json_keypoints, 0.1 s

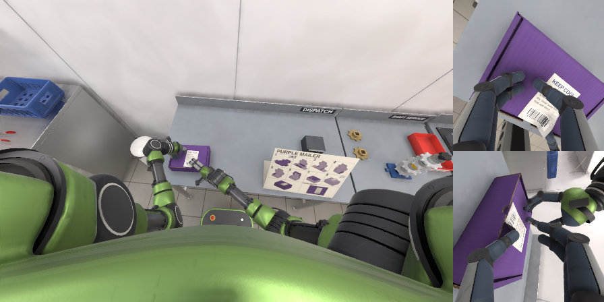R 410 221 123, 56 79 -25, 14 20 97, 29, tips 0 -24 145, 12 23 147, -12 23 147. L 479 320 98, 18 0 -98, 49 -86 9, 14, tips 0 16 146, 12 -15 146, -12 -15 147. Base. Camera 93 4 962, 44 3 -90, 7 -100 0
{"right": {"points": [343.1, 125.9, 153.1, 406.8, 215.5, 99.1, 413.9, 225.6, 146.9], "thumb": [0.0, -23.9, 145.2], "index": [11.5, 22.7, 146.6], "middle": [-11.5, 22.7, 146.6]}, "left": {"points": [457.4, 320.6, 216.1, 487.0, 305.5, 99.5, 470.1, 335.0, 96.4], "thumb": [0.0, 16.4, 145.8], "index": [11.5, -14.9, 146.4], "middle": [-11.5, -14.7, 146.6]}, "base": [0.0, 0.0, 0.000]}

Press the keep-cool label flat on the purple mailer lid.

{"right": {"points": [353.2, 127.8, 166.3, 407.7, 215.6, 100.4, 417.0, 230.4, 146.3], "thumb": [0.0, -23.4, 145.3], "index": [11.5, 22.8, 146.6], "middle": [-11.5, 22.8, 146.6]}, "left": {"points": [456.1, 320.9, 210.0, 487.4, 302.8, 93.8, 467.4, 337.6, 90.0], "thumb": [0.0, 16.1, 145.7], "index": [11.5, -14.7, 146.3], "middle": [-11.5, -28.5, 150.6]}, "base": [0.0, 0.1, 0.001]}
